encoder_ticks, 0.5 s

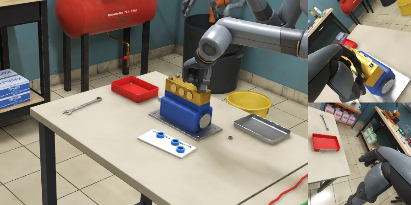R joints 10 10 -17 135 -1 -106 22, 480 -174 263, 0 0 -100, 100 0 0, 96, tips 17 -13 122, 29 106 123, 6 107 125, -18 107 121. L joints 15 71 -25 111 94 -58 -41, 504 278 145, -1 0 -100, -40 92 0, 0, tips 17 -33 107, 25 -57 109, 6 -44 71, -13 -40 62. Torso joints 738. Base. Camera 633 1745 787, 0 -90 -43, -100 -3 5
2157,2157,1849,3584,2032,839,2297,96,17,-13,122,29,106,123,6,107,125,-18,107,121,2216,2859,1768,3314,3112,1384,1577,0,17,-33,107,25,-57,109,6,-44,71,-13,-40,62,738,0,0,2048

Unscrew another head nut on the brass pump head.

2157,2157,1851,3585,2033,838,2296,96,17,-13,122,29,106,124,6,107,125,-18,107,121,2034,2774,1800,3486,2443,1386,2473,0,20,-47,101,24,-43,100,6,-44,67,-13,-40,58,737,0,0,2048
